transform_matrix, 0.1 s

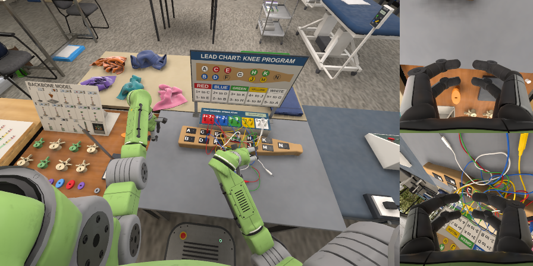R 462 -155 901, 56 -45 -69, 3 85 -53, 20, tips 18 -18 130, 18 17 131, -18 17 131, -18 -18 130. L 552 302 845, 0 -1 -100, -100 -6 0, 19, tips 18 17 130, 18 -18 131, -18 -18 131, -18 18 131. Base. Camera 105 9 1543, 57 6 -82, 11 -99 0
right matrix: -0.825 0.030 0.564 0.462 -0.280 0.846 -0.454 -0.155 -0.491 -0.532 -0.690 0.901; gripper: 0.020; thumb: 0.018 -0.018 0.130; index: 0.018 0.017 0.131; middle: -0.018 0.017 0.131; ring: -0.018 -0.018 0.130
left matrix: 0.060 -0.998 0.000 0.552 -0.998 -0.060 -0.005 0.302 0.005 0.000 -1.000 0.845; gripper: 0.019; thumb: 0.018 0.017 0.130; index: 0.018 -0.018 0.131; middle: -0.018 -0.018 0.131; ring: -0.018 0.018 0.131
base: 0.000 0.000 0.000

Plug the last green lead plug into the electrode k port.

right matrix: -0.848 0.267 0.457 0.462 0.029 0.886 -0.463 -0.170 -0.529 -0.380 -0.759 0.896; index: 0.018 0.018 0.131
left matrix: 0.060 -0.998 0.000 0.551 -0.998 -0.060 -0.005 0.301 0.005 0.000 -1.000 0.845; thumb: 0.018 0.018 0.131
base: 0.000 0.000 -0.001
